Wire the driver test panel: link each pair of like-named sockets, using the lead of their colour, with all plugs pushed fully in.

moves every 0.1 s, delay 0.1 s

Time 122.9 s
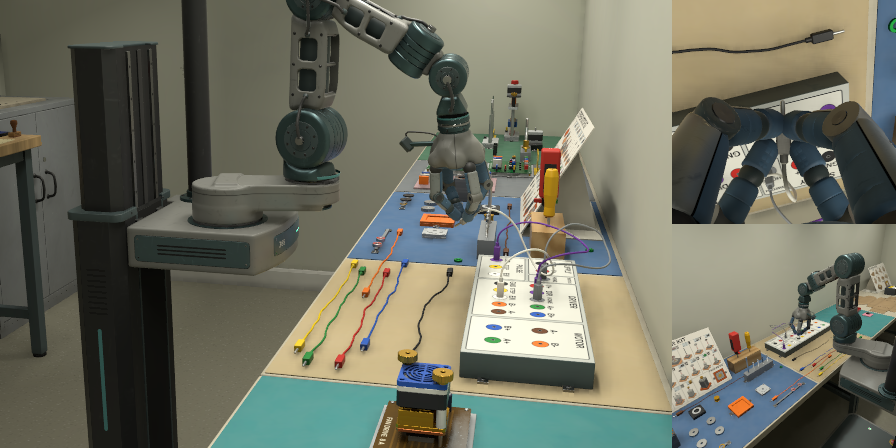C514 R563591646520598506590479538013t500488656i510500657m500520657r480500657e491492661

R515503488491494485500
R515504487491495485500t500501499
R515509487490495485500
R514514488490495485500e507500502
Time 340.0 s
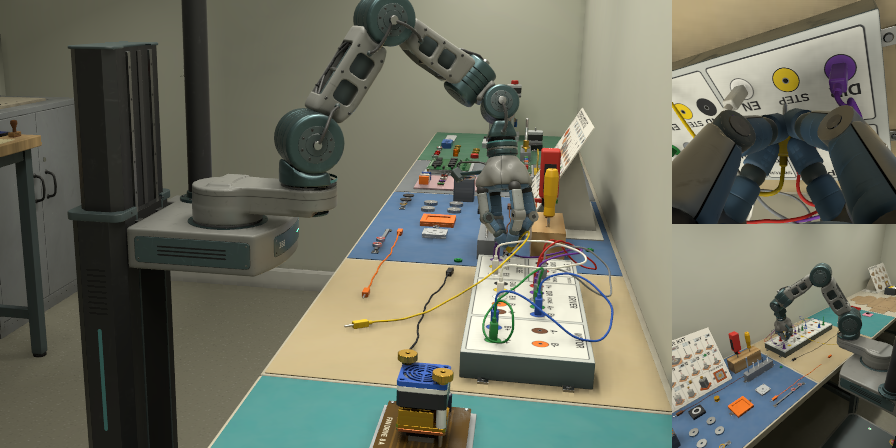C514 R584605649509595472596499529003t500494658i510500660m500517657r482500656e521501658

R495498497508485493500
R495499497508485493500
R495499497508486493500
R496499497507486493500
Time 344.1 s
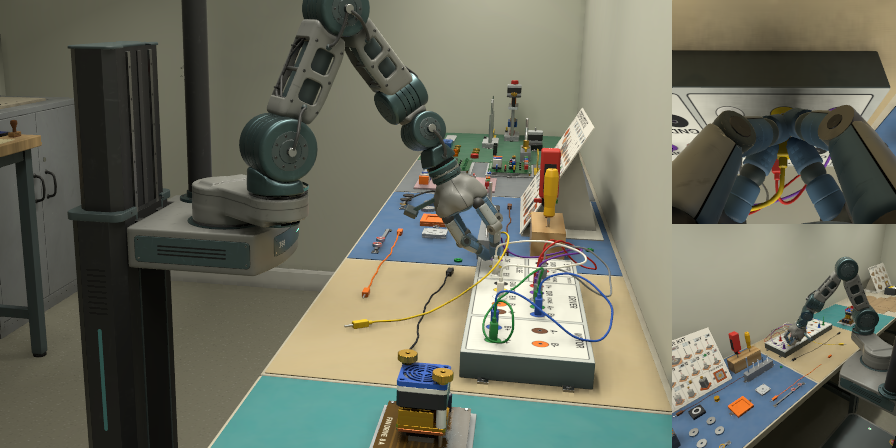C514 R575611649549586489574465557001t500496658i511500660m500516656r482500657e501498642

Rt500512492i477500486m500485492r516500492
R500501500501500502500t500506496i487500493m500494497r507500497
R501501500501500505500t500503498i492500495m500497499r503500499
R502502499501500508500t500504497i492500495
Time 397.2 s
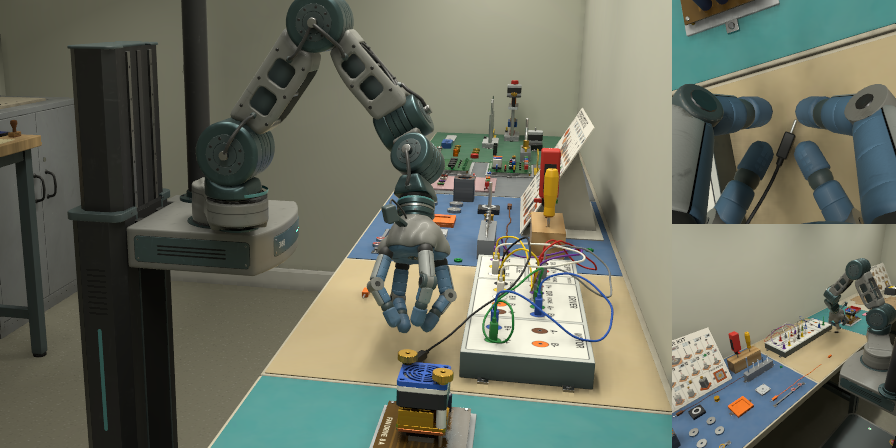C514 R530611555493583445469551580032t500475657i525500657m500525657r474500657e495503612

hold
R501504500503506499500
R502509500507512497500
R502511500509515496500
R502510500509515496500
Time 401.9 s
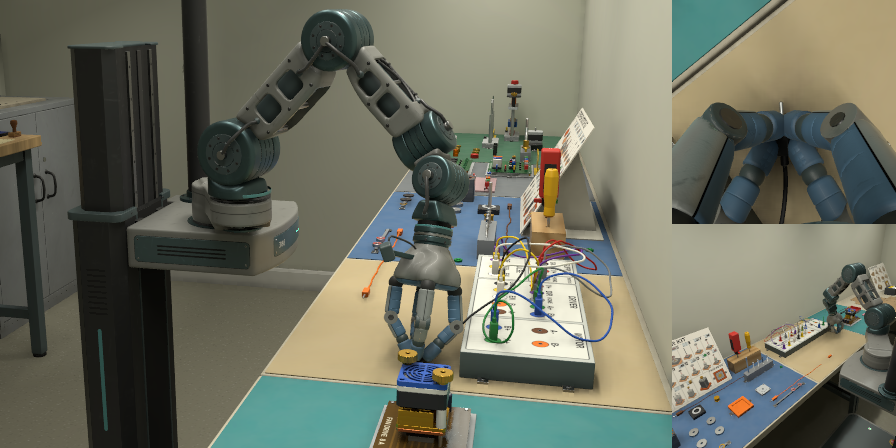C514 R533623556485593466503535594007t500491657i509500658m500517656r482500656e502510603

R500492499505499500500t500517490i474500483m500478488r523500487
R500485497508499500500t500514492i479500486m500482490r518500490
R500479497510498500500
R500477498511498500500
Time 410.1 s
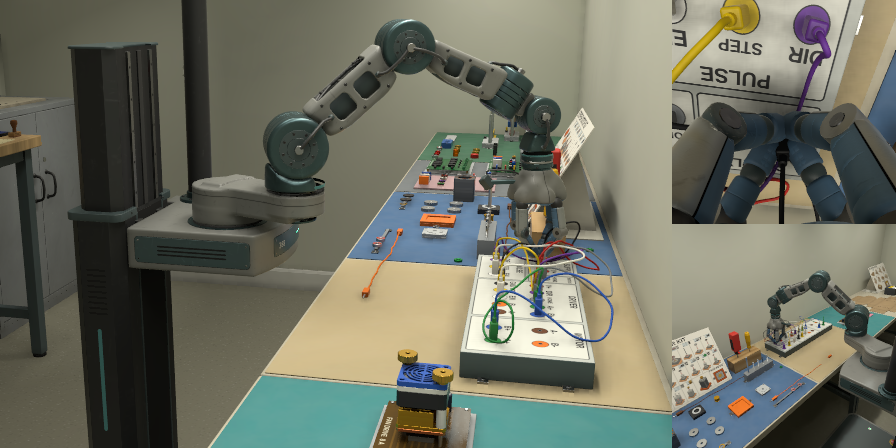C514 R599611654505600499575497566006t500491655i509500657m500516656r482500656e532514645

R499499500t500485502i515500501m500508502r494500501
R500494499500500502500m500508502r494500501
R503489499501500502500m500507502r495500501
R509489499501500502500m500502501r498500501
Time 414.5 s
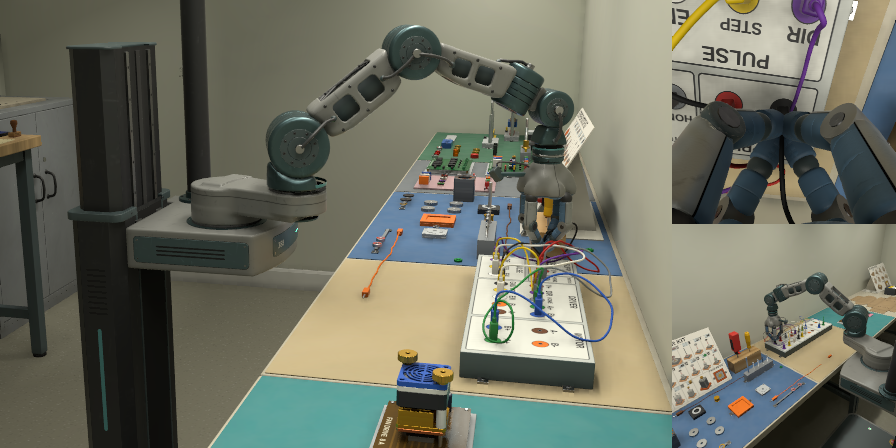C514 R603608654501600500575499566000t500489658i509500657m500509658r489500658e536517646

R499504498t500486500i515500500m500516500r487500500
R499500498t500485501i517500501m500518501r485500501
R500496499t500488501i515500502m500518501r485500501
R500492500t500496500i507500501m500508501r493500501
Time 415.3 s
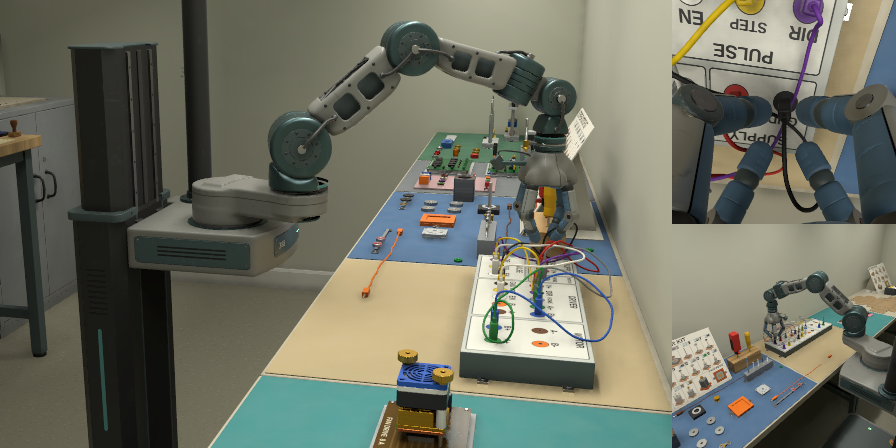C514 R602599654500600500575500566033t500474658i526500657m500526657r474500658e533514646

R482475496496491501500e482488498
R471488493494486502500e478485500
R465496492494484503500
R462498492494483504500
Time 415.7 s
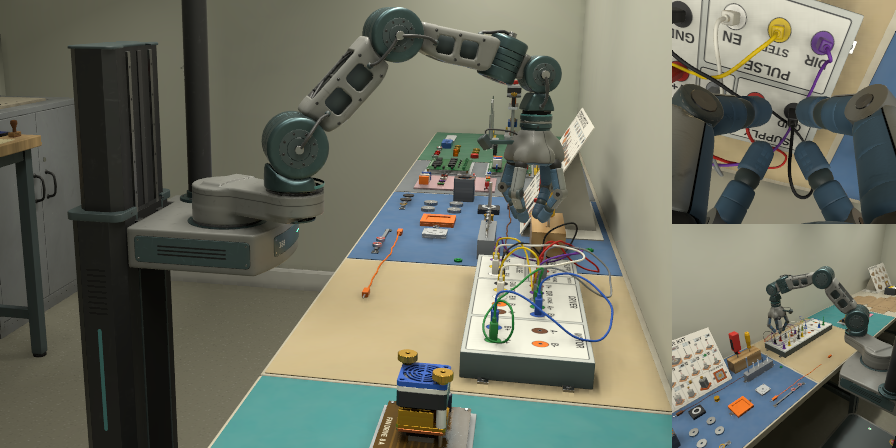C514 R591592651499600493562506578032t500474657i526500657m500525657r475500658e524507645

R461500491493483504500
R462500492493483504500
R461499492494483505500
R462499491494484506500
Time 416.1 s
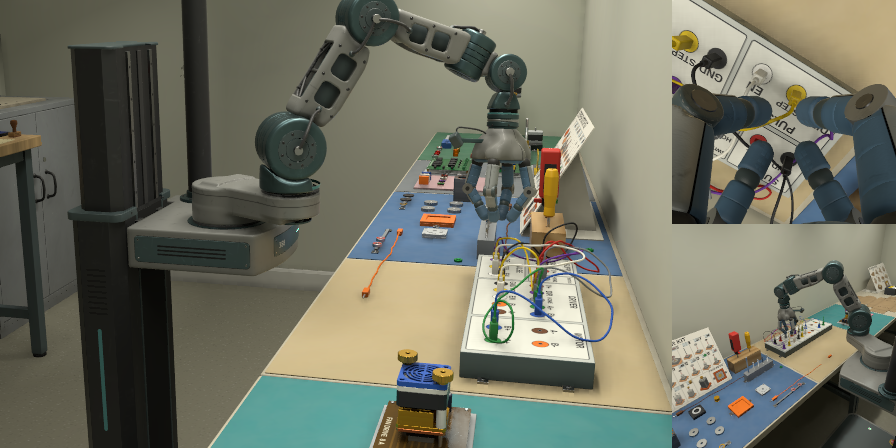C514 R575591647497598483539517590032t500474657i526500657m500525657r475500658e512501644

R462500491494484506500
R462500492494484506500
R462499492494484506500
R463499493494484507500
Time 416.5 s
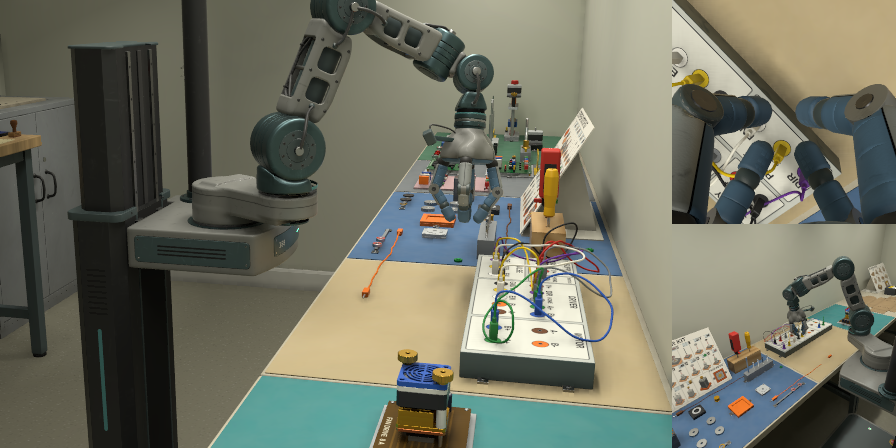C514 R558591643494596473515527595032t500474657i526500657m500525657r475500658e502496643

R463500493494484508500
R463500492494484508500
R463500492495485508500
R463502493495485508500
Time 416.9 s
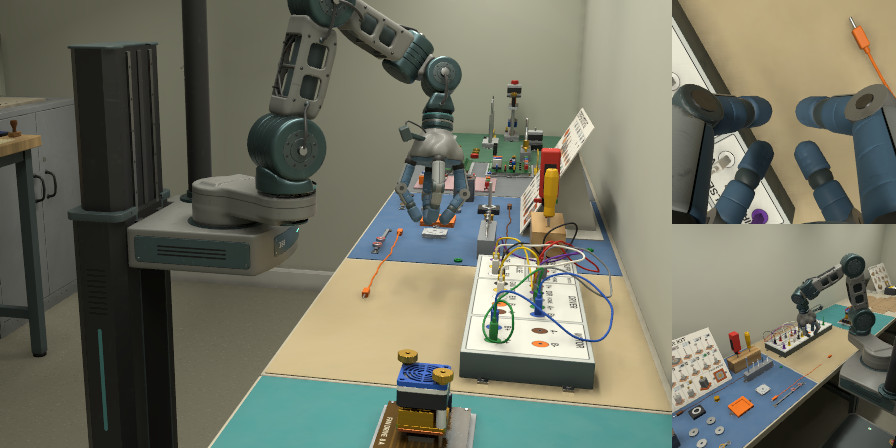C514 R542591639492593464489535593032t500474657i526500657m500525657r475500658e492494641

R463506493495485509500
R463512493495485509500
R464519493495485510500
R465524493495486510500e499503502
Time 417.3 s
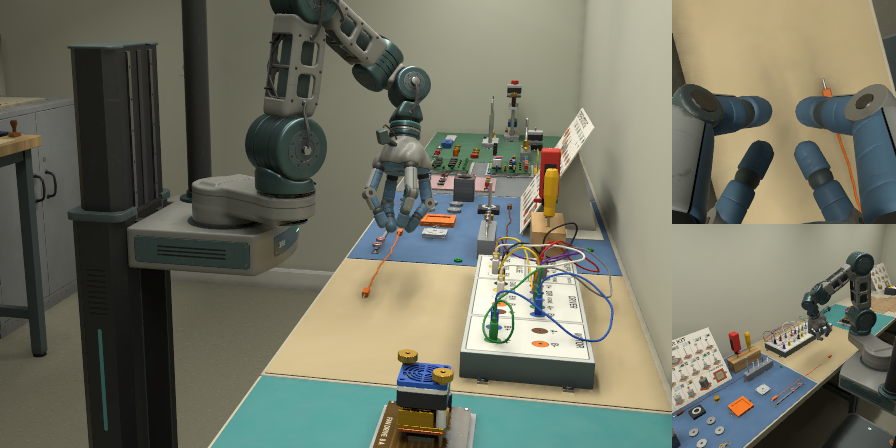C514 R526596636489588455463539584032t500474657i526500657m500525657r475500658e487493639

R472529495496488509500e503508508
R478532496497490508500e507511513
R488529498499493505500e508511513
R496522500500497502500e507510510
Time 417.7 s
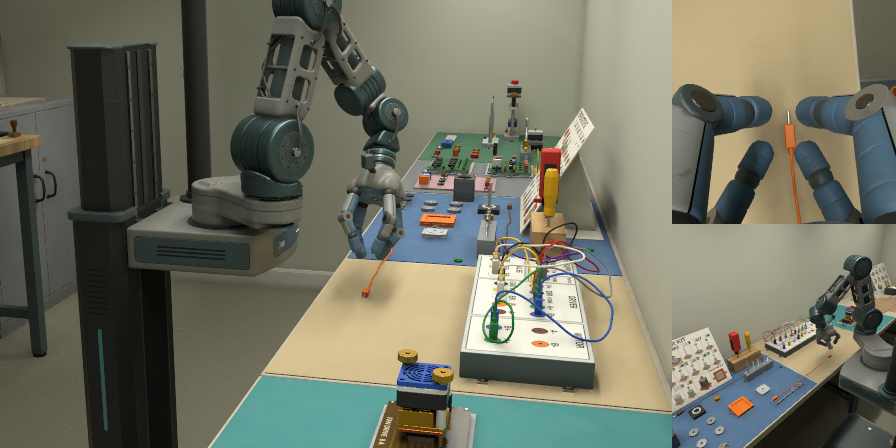C514 R517608634488585448446538575032t500474657i526500657m500525657r475500658e490497644

R498512500e504506505
hold
hold
hold
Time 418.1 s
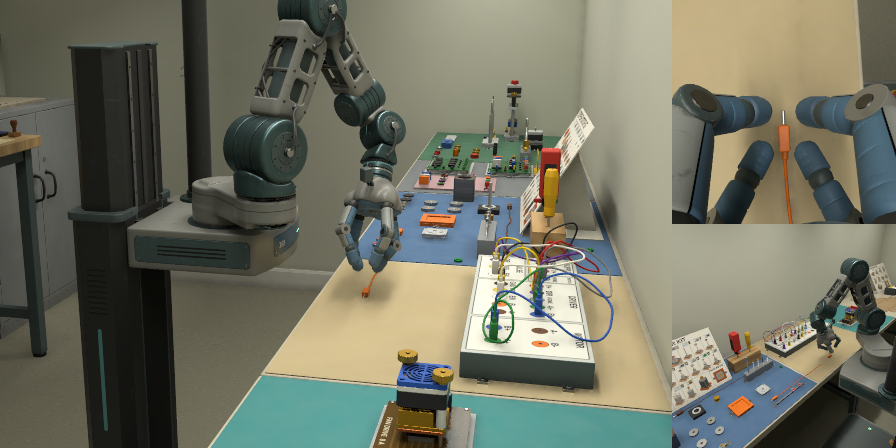C514 R516612634487585448446538575032t500474657i526500657m500525657r475500658e491498646

R500518499500499501500
R500534500500497501500
R500530501
R500518501t500505500i495500500m500495500r505500500
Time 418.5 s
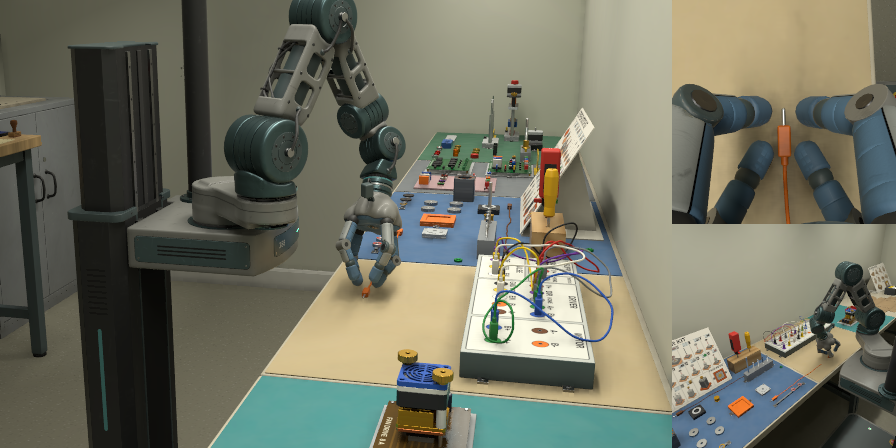C514 R516622634488584448444538574032t500474657i526500657m500525657r475500658e497503652

R500509500501500499500
R500506500t500505500r504500501
Rt500505500i495500500m500503501r497500501
R500504499t500505500i495500500
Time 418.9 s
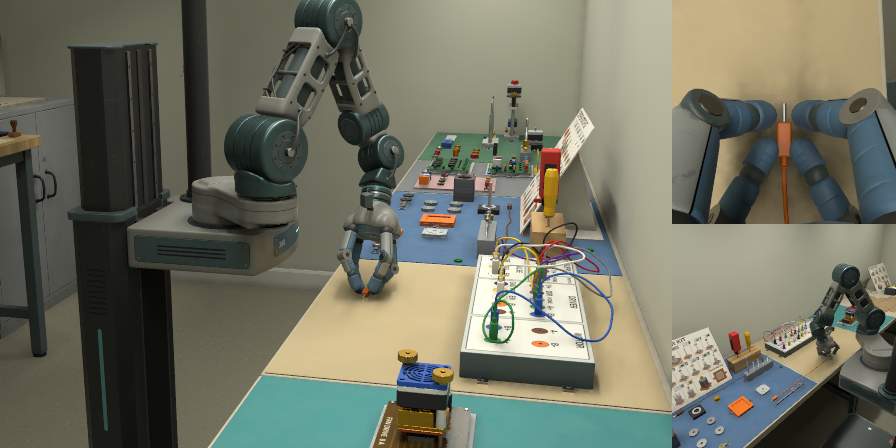C514 R516623634489585448444538574020t500480658i521500657m500519656r481500656e498504652

Rt500505500
R500503499t500505500i495500500
Rt500505500i495500500
Rt500505500i495500500m500504502
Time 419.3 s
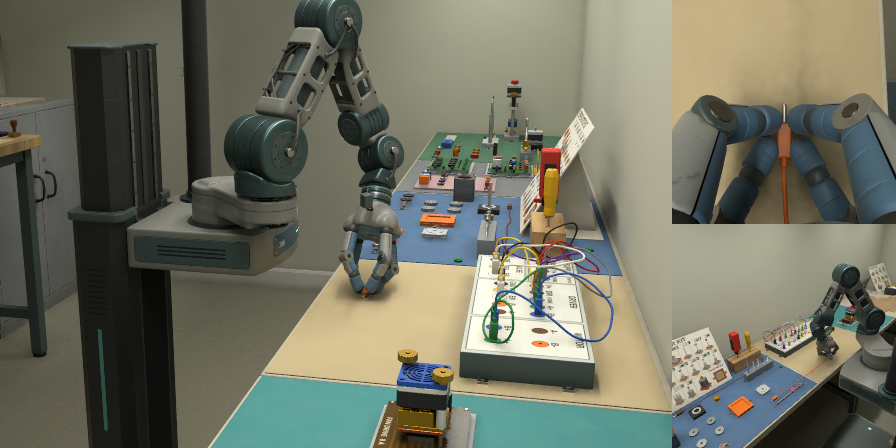C514 R516624634488585448444537574014t500486658i515500657m500520655r481500656e498504652

R500502499t500505500i495500500
Rt500505500i495500500
Rt500506500i495500500
Rt500501499i494500499
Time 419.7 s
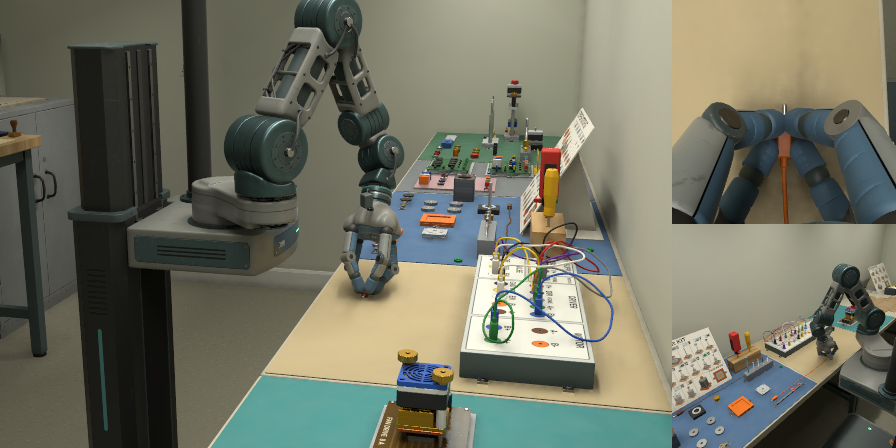C514 R516623634488585448444537574011t500490659i512500659m500520656r481500656e498504652

Rt500506497i492500496m500498500r502500500
Rt500513492i482500488m500487494r513500494
Rt500520487i472500480m500477487r523500487
Rt500521487i471500479m500475486r525500485
Rm500476486
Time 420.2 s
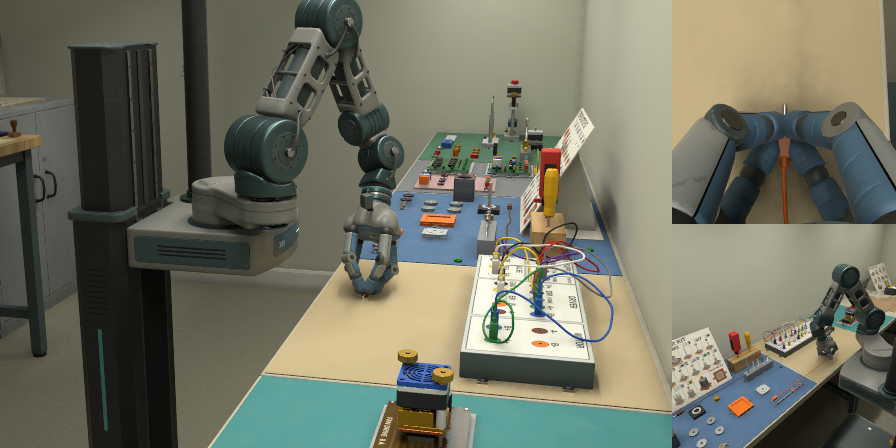C514 R516624634488585448444537574007t500492657i509500657m500518655r483500655e498504652

R500500499
R500497499
R500491499
R500482499t500517490i475500483m500480489r520500489
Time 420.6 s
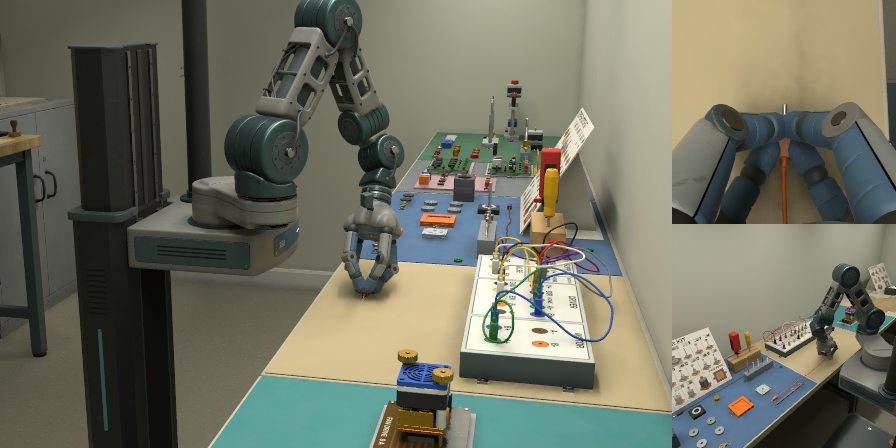C514 R516622634488585448444537574006t500492657i509500657m500518655r483500655e497503651

R501476497t500513492i480500487m500485492r515500492
R503474490
R504476485t500515491i477500485m500482490r518500490
R503486488t500517489i474500482m500479488r521500487
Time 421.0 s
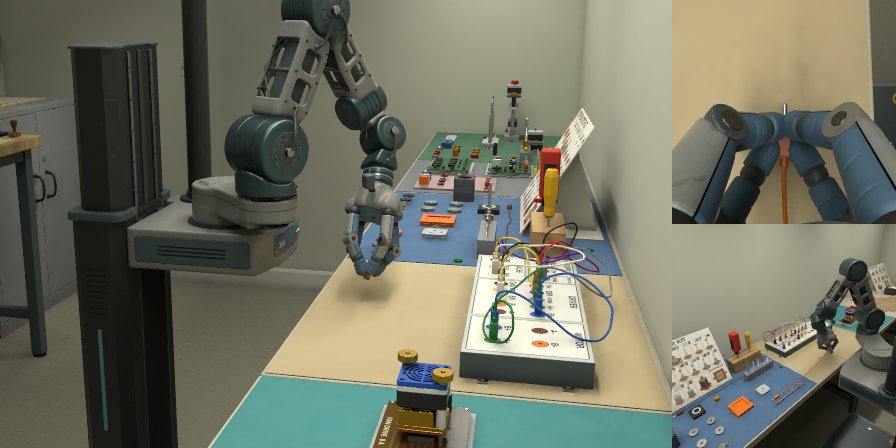C514 R517612630488585449444537574007t500492657i510500657m500518655r483500655e491498644

R501495496t500519488i472500480m500477486r524500486
Rt500517490i475500483m500480489r521500488
R500500500t500513492i480500487m500485492r515500492
hold
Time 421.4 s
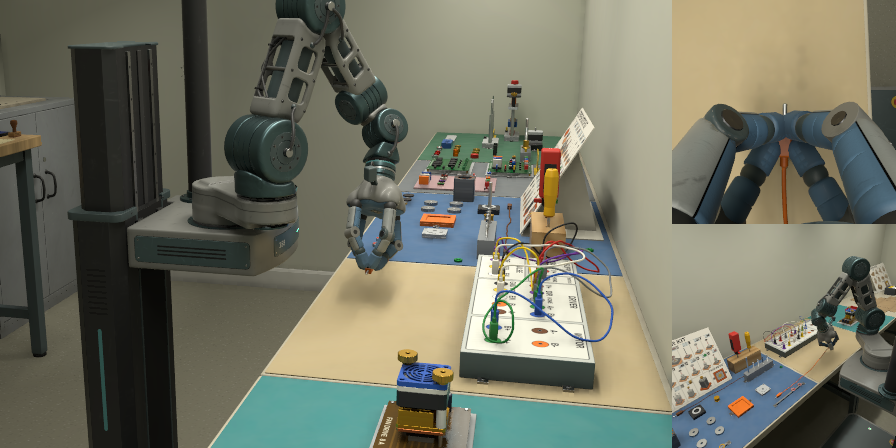C514 R517610629488585448444537574007t500492657i510500657m500518655r483500655e490497643

hold
hold
R502496490500502498500e492501492
R504491480501505495500e483499482
R503489474502508490500
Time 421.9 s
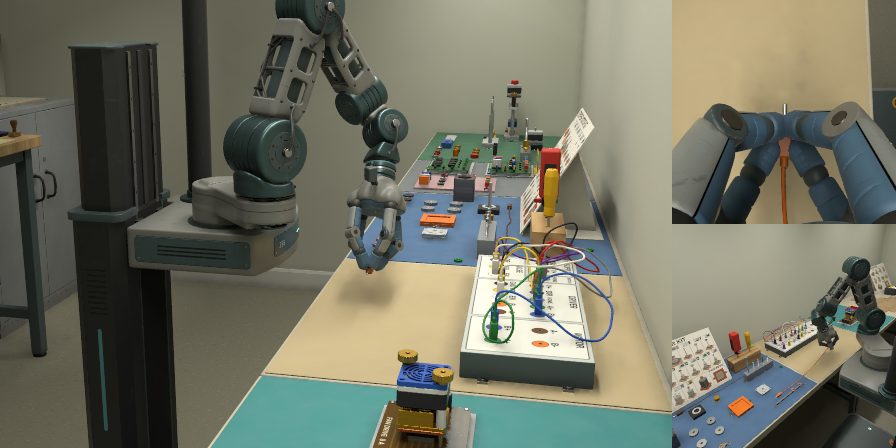C514 R518609626489585449446538575007t500492657i510500657m500518655r483500655e487497639

R504489475503510487500
R504489475503512485500
R503490474504513485500
R503490475504512486500
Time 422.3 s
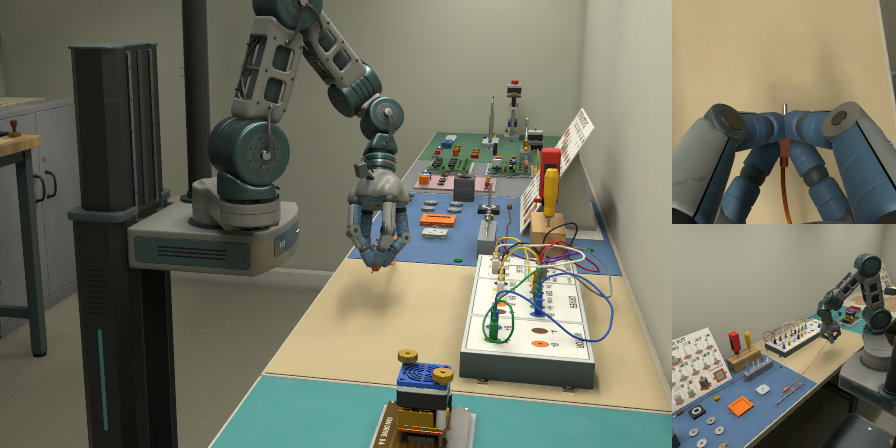C514 R520605615498589454467543584007t500492657i510500657m500518655r483500655e476494629

R504490476504512486500
R506490476505513486500
R507490476505513487500
R509490478505513487500
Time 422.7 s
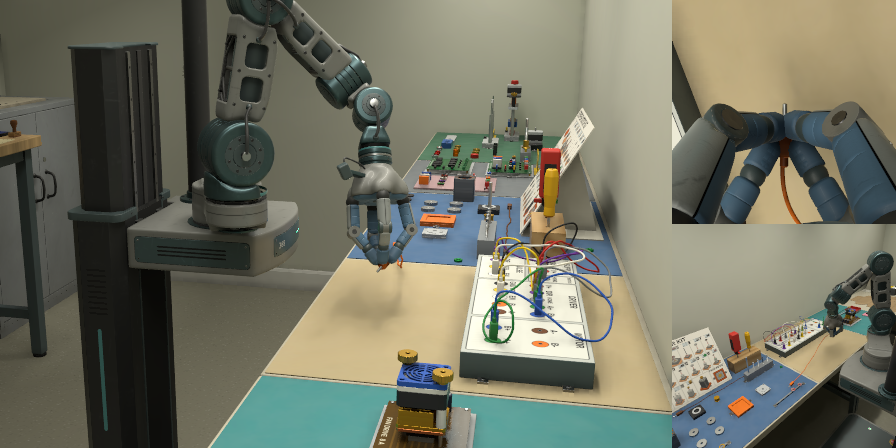C514 R522600605508591460493541591007t500492657i510500657m500518655r483500655e465493623

R512491480506512487500
R516492483507512487500
R519493486507513487500
R522494490507513488500
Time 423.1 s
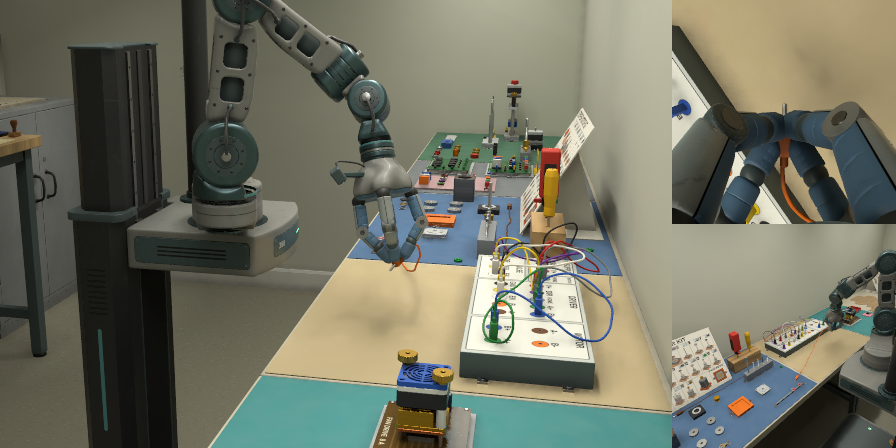C514 R529597597519592466517531594007t500492657i510500657m500518655r483500655e461493620

R524495493507513488500
R525496495508513488500
R525497497509512488500t500514492i478500486m500483491r517500491
R526498498509512489500t500516490i475500484m500480489r520500489
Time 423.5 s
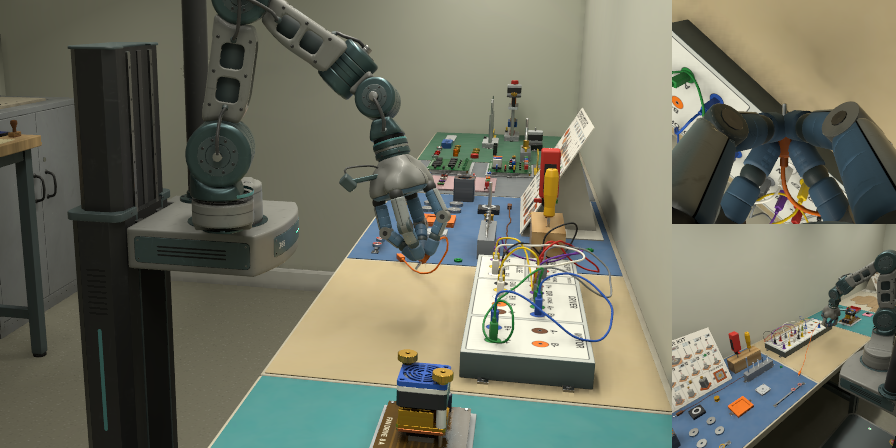C514 R539595594529592472540515591007t500492657i510500657m500518655r483500655e463493619

R526498499509512489500t500518488i473500481m500478487r522500486e508506495
R527498500510513489500t500513492i479500487m500485492r516500491
R525498500510513489500t500514492i478500486m500483491r517500491
R528501500510512489500t500516490i475500484m500481489r520500489
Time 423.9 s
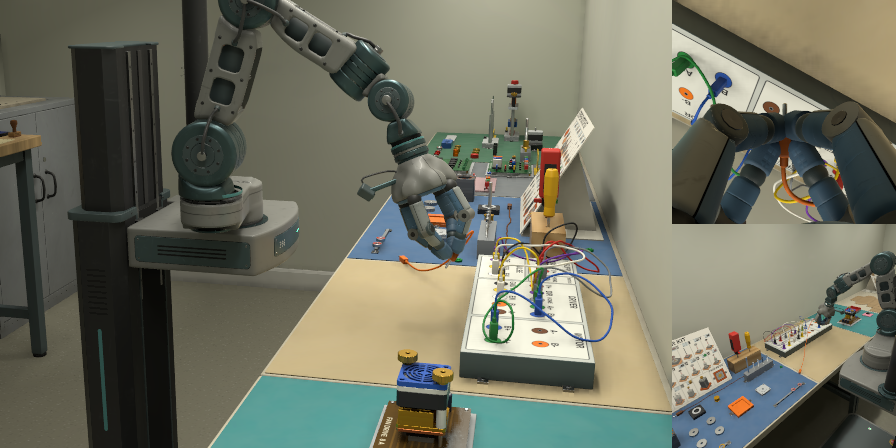C514 R551594594539590478557495582007t500492657i510500657m500518655r483500655e468495617

R527503499511512490500t500518489i473500481m500478487r522500487
R525507499511512490500t500519488i472500480m500477486r524500485
R524513500511511490500
R519520501511510491500
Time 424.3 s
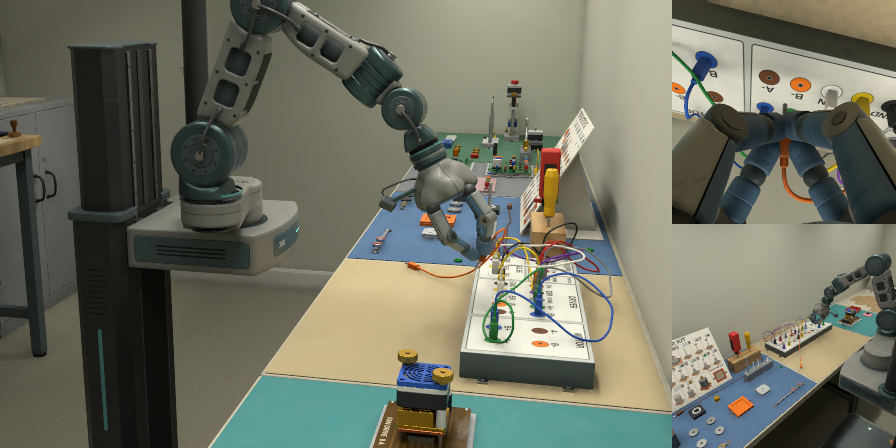C514 R563596594548586484569474568006t500492657i510500657m500518655r483500655e475498614

R513525500509508493500
R508526500505505496500
R504522501502502498500
R501513501t500517490i475500483m500480488r520500488
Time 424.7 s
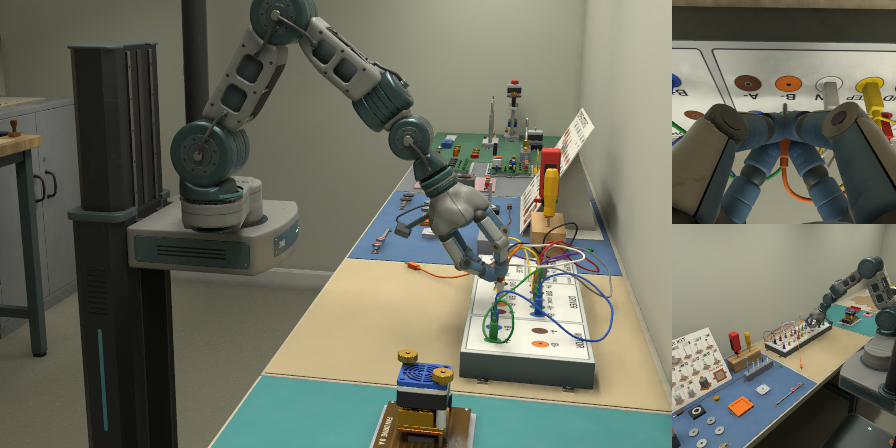C514 R568606594554583488572461557006t500492657i509500657m500518655r483500655e483502612

Rt500513492i480500487m500485492r515500491
hold
hold
R496504501498500492500
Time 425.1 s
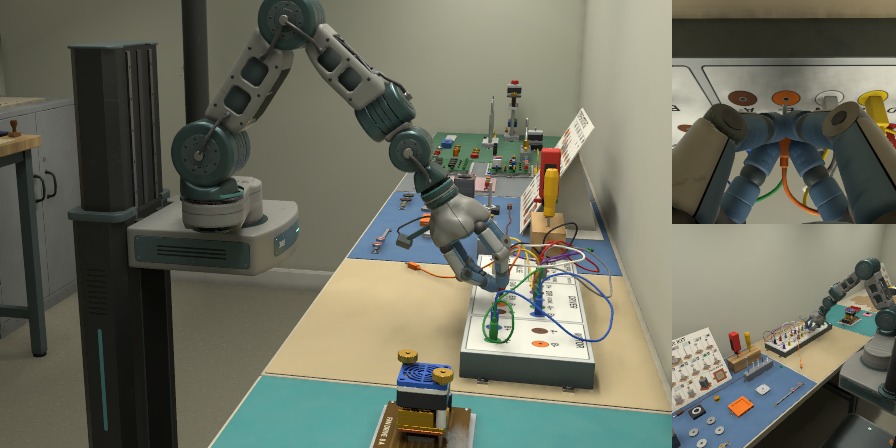C514 R568608594554583488572461557007t500492657i510500657m500518655r483500655e483503612

R492508502497499485500
R494507502497499484500t500514492i478500486m500483491r517500491
R499505500497500488500t500516490i475500484m500480489r520500489
R503504500498500493500t500513492i479500487m500485492r516500491
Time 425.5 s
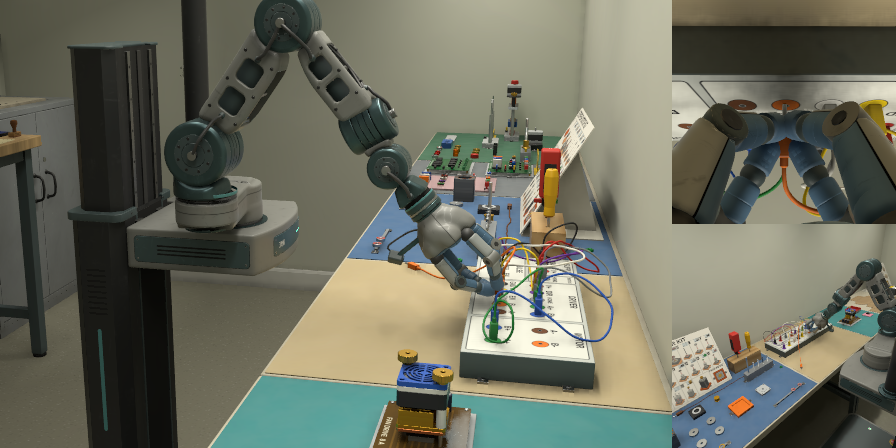C514 R567610595569571486564450559007t500492657i510500657m500518655r483500655e483505612

R503502500
R503502499501500502500t500515491i477500485m500482490r518500490
R502502499501500505500t500517490i474500483m500479488r521500488
R500501500502500510500t500516490i476500484m500481489r519500489
